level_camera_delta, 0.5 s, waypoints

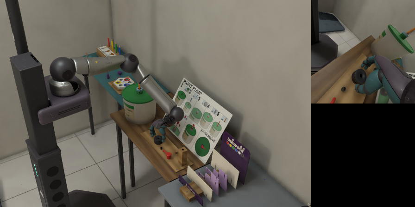R 9 1395 1656, -1 100 -1, -70 0 72, 58, tips 15 11 124, 24 83 126, 6 84 125, -10 40 67, -21 39 59. Base. Camera 1439, 0 58 82, 100 0 0

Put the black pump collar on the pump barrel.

R500512500501500499501t500500500i500500500r500500499l500500500 B500500500
